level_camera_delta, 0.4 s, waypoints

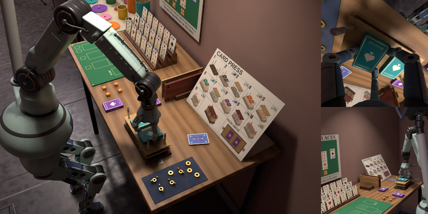R -48 987 848, -1 100 0, -43 -1 90, 69, tips 0 -49 147, 34 20 146, -34 21 146. Base. Camera 1079, 0 71 71, 100 0 0

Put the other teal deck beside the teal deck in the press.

R500507500500500500497t500499500i499500500m501500500 B500500500
